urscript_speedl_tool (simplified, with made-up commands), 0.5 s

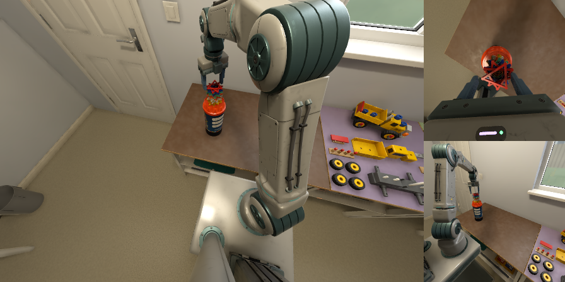R 5 425 527, 0 100 0, 88 0 48, 73. Base. Camera 1538, 0 87 48, 100 0 0

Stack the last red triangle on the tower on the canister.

speedl(in_tool([-0.062, -0.009, -0.119, 0.00, 0.00, 0.00]), a=5)
rq_move(85)
set_base([0.000, 0.000, 0.000])
